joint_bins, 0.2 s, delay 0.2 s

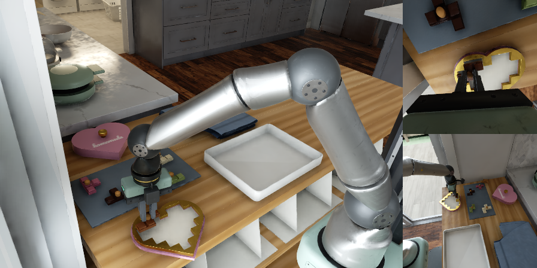R joints 34 30 -13 99 8 52 53, 422 -362 50, 0 0 -100, -97 23 0, 14. Torso joints 463. Base. Camera 741 166 695, -57 -62 -54, -76 64 6

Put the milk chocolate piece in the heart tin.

132 129 133 129 125 126 130 0 128 128 128 128
